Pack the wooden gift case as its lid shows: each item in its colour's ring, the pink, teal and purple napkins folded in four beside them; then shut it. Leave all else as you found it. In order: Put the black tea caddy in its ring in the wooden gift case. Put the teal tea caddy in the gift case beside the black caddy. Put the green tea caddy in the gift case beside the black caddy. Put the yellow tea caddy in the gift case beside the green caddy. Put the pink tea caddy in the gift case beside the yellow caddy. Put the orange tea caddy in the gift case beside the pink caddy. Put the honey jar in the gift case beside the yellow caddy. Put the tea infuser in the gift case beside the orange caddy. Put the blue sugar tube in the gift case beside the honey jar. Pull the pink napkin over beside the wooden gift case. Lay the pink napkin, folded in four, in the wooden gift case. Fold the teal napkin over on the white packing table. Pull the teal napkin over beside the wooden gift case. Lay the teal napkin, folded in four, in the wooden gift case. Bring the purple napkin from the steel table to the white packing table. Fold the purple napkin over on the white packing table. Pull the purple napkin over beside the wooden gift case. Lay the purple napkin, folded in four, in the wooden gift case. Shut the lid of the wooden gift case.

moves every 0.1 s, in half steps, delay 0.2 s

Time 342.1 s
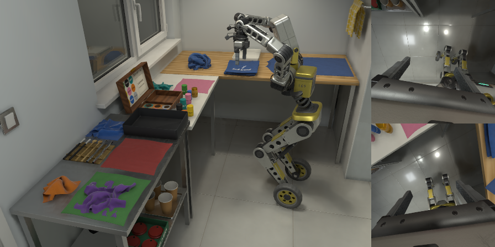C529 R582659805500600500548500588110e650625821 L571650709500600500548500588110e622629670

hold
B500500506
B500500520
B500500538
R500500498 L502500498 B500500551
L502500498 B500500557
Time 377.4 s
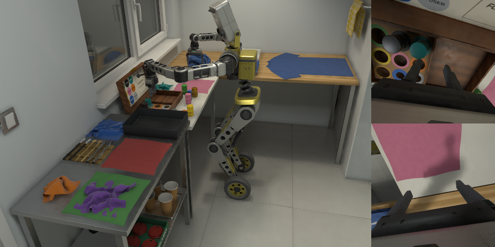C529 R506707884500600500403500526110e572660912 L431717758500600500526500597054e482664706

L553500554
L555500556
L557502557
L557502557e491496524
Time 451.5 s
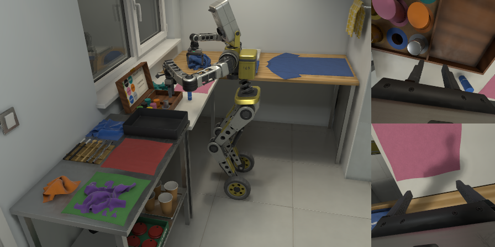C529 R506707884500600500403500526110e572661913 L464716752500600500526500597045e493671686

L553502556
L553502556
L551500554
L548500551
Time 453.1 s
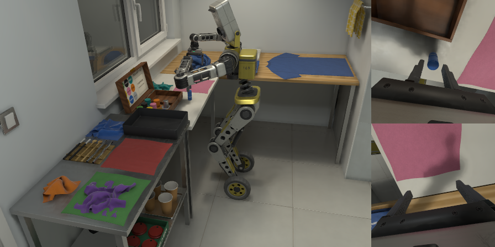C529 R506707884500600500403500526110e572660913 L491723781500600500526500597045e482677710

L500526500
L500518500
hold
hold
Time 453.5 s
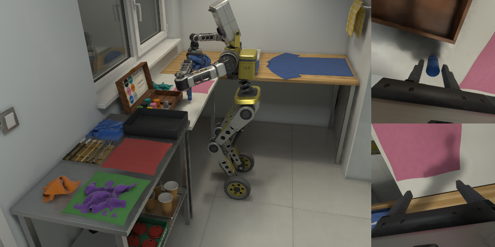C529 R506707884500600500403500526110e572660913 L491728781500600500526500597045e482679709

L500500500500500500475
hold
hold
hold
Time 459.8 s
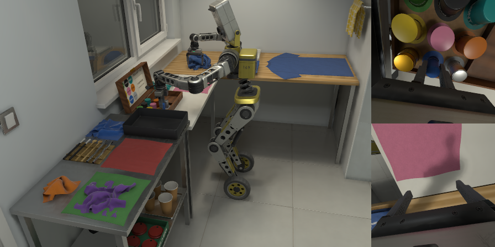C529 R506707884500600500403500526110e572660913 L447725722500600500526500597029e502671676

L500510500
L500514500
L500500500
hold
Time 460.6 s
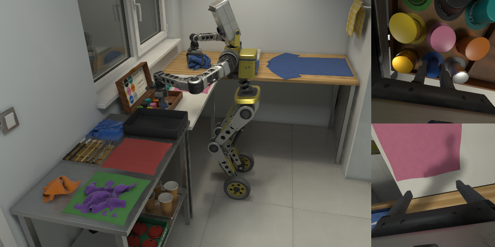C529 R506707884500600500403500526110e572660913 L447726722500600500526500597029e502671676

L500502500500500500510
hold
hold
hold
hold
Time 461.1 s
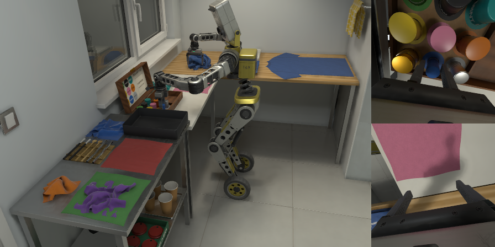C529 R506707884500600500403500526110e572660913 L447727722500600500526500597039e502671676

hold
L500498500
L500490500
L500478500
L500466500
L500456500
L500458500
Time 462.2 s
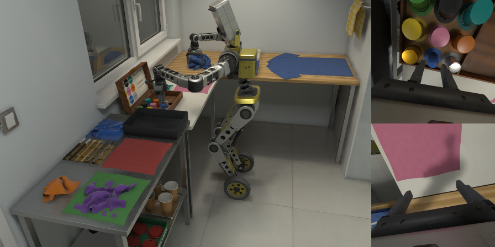C529 R506707884500600500403500526110e572660913 L447715722500600500526500597039e502668676

hold
L501500504
L504500509500504500500
L508500517500508500500
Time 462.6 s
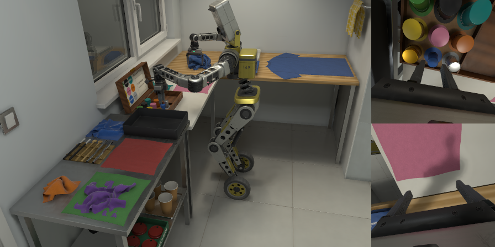C529 R506707884500600500403500526110e572660913 L447715722500600500526500597039e502668676

L511502522500510500500
L515502530500514500500
L516502537500518500500
L520502543500520500500
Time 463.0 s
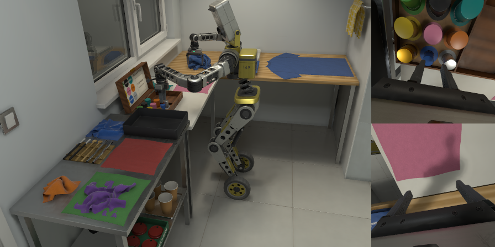C529 R506707884500600500403500526110e572660913 L449715727500600500534500594039e501669677

L523502548500524500500
L526502554500526500500
L529502557500528500503
L532504561500530498500e479502525
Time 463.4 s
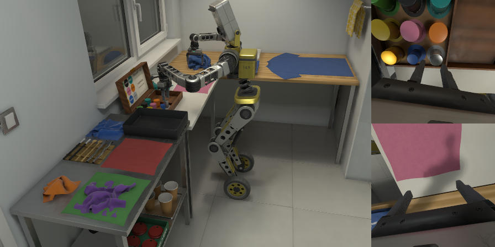C529 R506707884500600500403500526110e572660913 L454716738500600500550500587039e497670681

L532504565502530498500e476500530
L533502568502532500500
L534502570500534500500
L534504572500536500500
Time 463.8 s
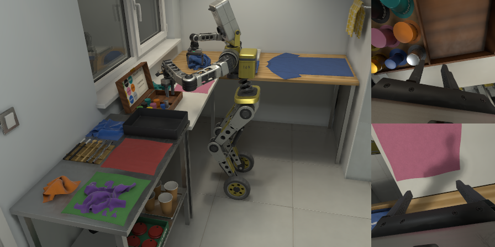C529 R506708884500600500403500526110e572660913 L461716752500600500569500572042e492671688

R500500500500500500493 L535506574500536500500
L537506576500536500500
R502502498500500500488 L537504576500536500500
R503506497 L537504576502534500500
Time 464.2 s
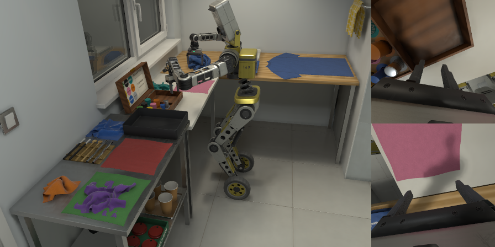C529 R506707884500600500403500526103e572660913 L469717769500600500586500551042e485673700

R503508497500500500493 L535506576502534500500e478498566
R505510495500502500500 L535506574500536500500
R507514492500502500493 L534504572500536500500
R507516492 L533506568500532500500
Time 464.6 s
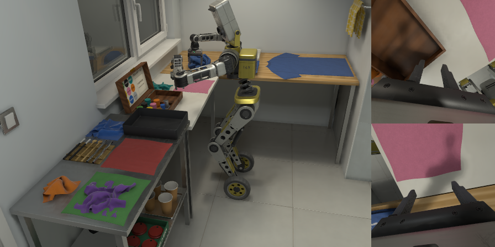C529 R507709883500600500404500527089e572660913 L477718786500600500597500525042e480673715

R507516494500500500493 L533506567502530500500
R507516494500502500500 L532506565502530500500
R507518492500502500492 L530508561500530500503
R507520492 L526508556500526500500
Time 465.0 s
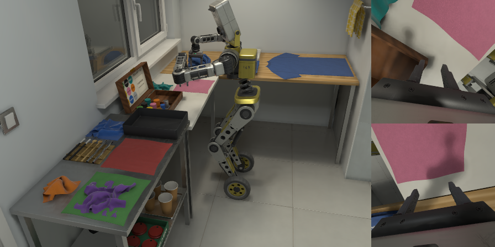C529 R508713882500600500404500527075e573661913 L484720801500600500600500501042e478674730

R507522492500500500493 L524508552500524500500
R507522492 L522508546500522500500
R507522492500502500493 L519508541502518500500
R505524495 L516508535502514500500
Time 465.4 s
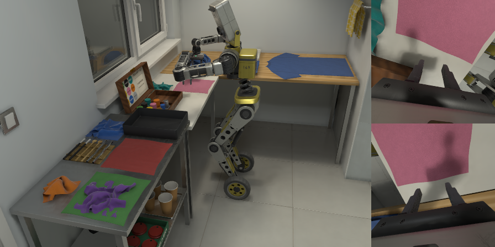C529 R510717880500600500404500528060e574662913 L489722813500600499598500482045e479675742

R503524495500500500493 L514510528500512502500
R503524495 L509510521500508502500
R502524498 L505510513502506500500
R500528500 L504516507
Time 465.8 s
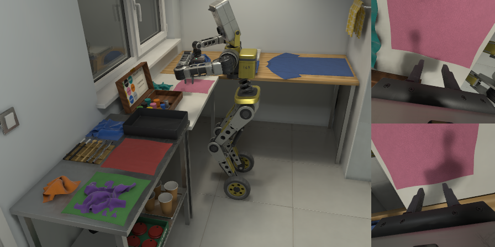C529 R511723879500600500404500528046e574664913 L492724819500600500596500473045e480676748

R500532500 L503526503500500500500
R500538500 L501536504
R500542500 L501542504
R500542500 L500544502
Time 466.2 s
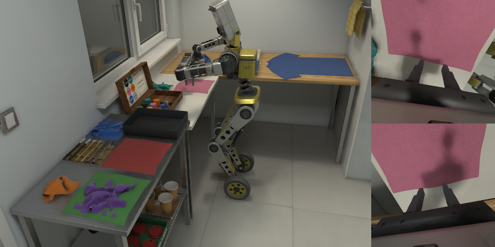C529 R511730879500600500404500528046e574666913 L493729820500600500596500472045e481679749

R502538500 L500542502
R500530500 L500532500
R498518500 L500520502
R500508500 L500510500
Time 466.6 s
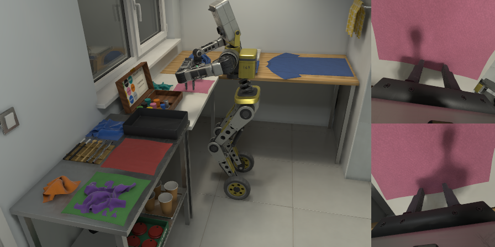C529 R511738879500600500404500528046e573668912 L493738821500600500596500472045e482683749

L500504500
R500500500
hold
hold
R500502500 L500504500
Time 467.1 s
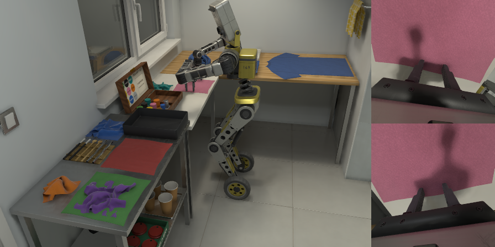C529 R511739879500600500404500528046e572668912 L493739821500600500596500472045e483684749

R500504500 L500508500
L500510500
R500504500 L500512500
R500506500
hold
L500510500
hold
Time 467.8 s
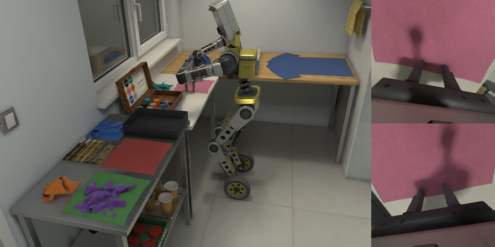C529 R511740879500600500404500528046e572668912 L493740821500600500596500472045e483684750

hold
L500508500
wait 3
R500506500500502500493 L500510500500500500494
hold
hold
R500504500
R500504500498500500494 L500508500500500500494
R500506500
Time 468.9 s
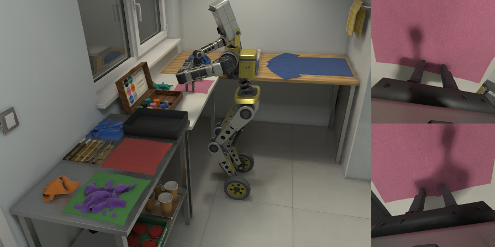C529 R511740879500600501404500529039e572668912 L493740821500600500596500472040e483684750

R500506502500500500500 L500510498
hold
R500504500500500500494 L500510500500500500494
hold
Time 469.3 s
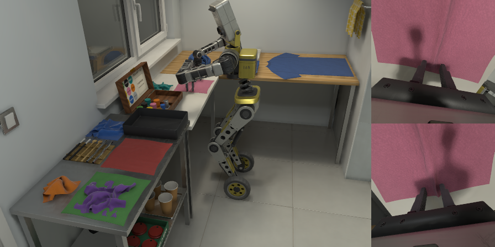C529 R511740879500600500404500529033e572668912 L493740821500600500596500472034e483684749

hold
R500506500
R500506500500500500494 L500510498500500500493
hold
hold
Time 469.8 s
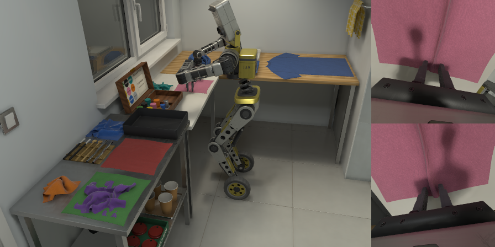C529 R511740879500600500404500529021e572668912 L493740821500600501596501472021e483684749

hold
R500504502500500500494 L500510498498500498494
hold
R498506502 L500510498500500500500
hold
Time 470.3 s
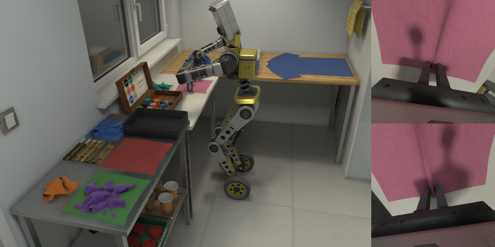C529 R511740879500600500404500529015e572668912 L493740821500600500596500472016e483684750

R500506500500500498494 L500510498500500500494
hold
R500506502500500500500 L500512498
hold
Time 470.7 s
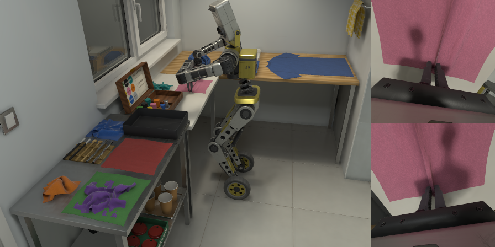C529 R511740879500600500404500529009e572668912 L493740821500600501596501472010e483684749

R500506502500500500497 L500510498498500498497
hold
hold
L500512498
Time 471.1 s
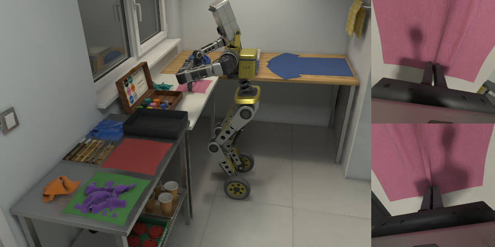C529 R511740879500600500404500528003e572668912 L493740821500600500596500472007e483684750

R500506502500500500495
L500510498
hold
R500508502
hold
hold
R500506502 L500512498
hold
hold
L500510498
hold
R500508502
hold
R500506502
L500512498
hold
hold
R500508502 L500510498
hold
hold
R500506502
L500512498
hold
L500510498
hold
R500508502
hold
R500506502 L500512498
hold
hold
R500508502 L500510498
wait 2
R500506502
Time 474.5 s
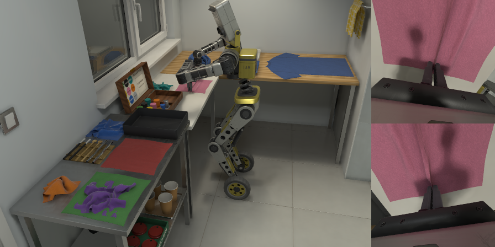C529 R511740879499600500404499528002e572668912 L493740821500600501596500472007e483684750

L500512498
hold
hold
L500510498
R500508502
hold
hold
R500506502 L500512498
hold
hold
L500510498
R500508502
hold
hold
R500506502 L500512498
hold
hold
L500510498
R500508502
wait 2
R502502502500500498500 L500506498
R502496502 L500500498
R500486502 L502490498
R502476500 L502478498
R502472500 L502472498498500500495
R502470500 L504468499
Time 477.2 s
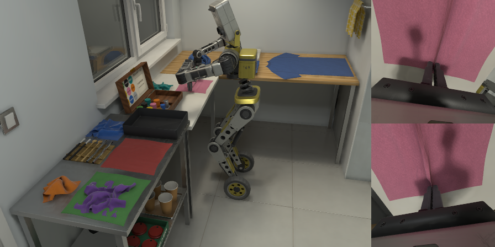C529 R511737879500600500404500528002e573668913 L493738821500600500596500471004e482683749

R504468499 L504468499
R504468499 L504470499
R506470499500500498500 L506470499
R506472499 L508470498
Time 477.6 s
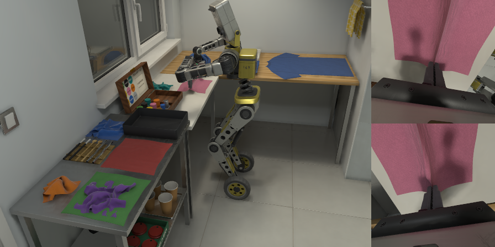C529 R512730878500600500404500528002e574666913 L494731821500600500596500472002e482680750

R510470498 L512468497
R516468497 L516466497
R517464494 L517466494
R519464494 L519466494
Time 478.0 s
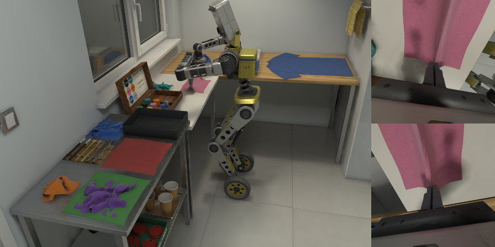C529 R513724878501600500404501528002e577664913 L496724820500600500596500472002e481677750

R521464495 L521464493e494464499
R521466495 L523464493e494456501
R521466493 L523466493e496464499
R521468495 L523468493
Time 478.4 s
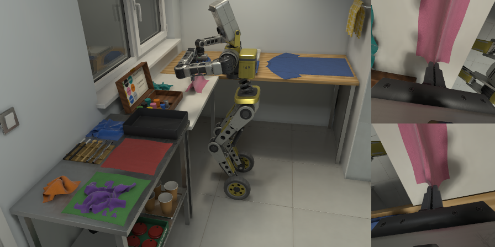C529 R518715877501600500404501528002e580663913 L500716819500600499596500471002e480670751

R521472495 L521470495e498472500
R520472496 L520474496e498462500
R516476497 L517478494e498472502
R514482497 L513482495e502484502
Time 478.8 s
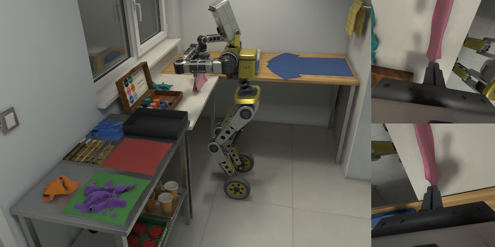C529 R523708876501600500404501528002e584661913 L505709818500600500596500471002e480663751

R510488498 L507488496
R506492499 L506492499
hold
hold
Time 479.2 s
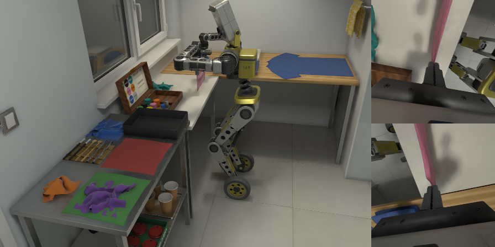C529 R525705875501600500404501528002e585661913 L508705817500600500596500471002e480661751

L500500498
hold
hold
L500500500
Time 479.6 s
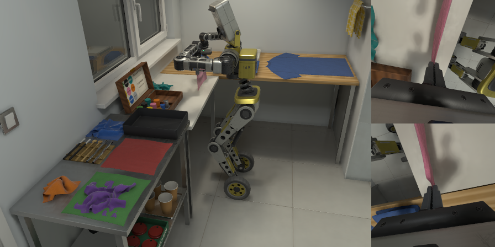C529 R525704875501600500404501528002e585661913 L508705817500600499596500471002e480661751

hold
hold
hold
hold
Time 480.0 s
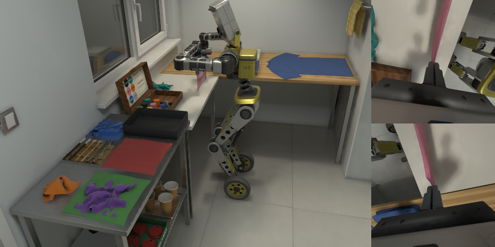C529 R525704875501600500404501528002e585661913 L508705817500600499596500472002e480661751

hold
hold
hold
R499500494 L499500494
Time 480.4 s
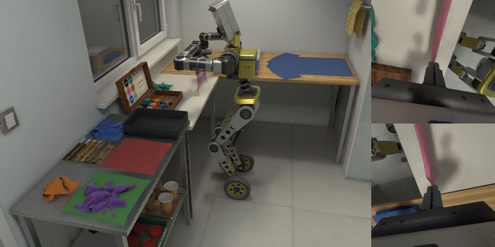C529 R525704875501600500404501528002e585661913 L508705817500600499596500471002e480661751

R497500488 L497498488
R496498480 L496498480500498500500
R492498473 L494498473
R491498467500498500500 L494496464500498500500
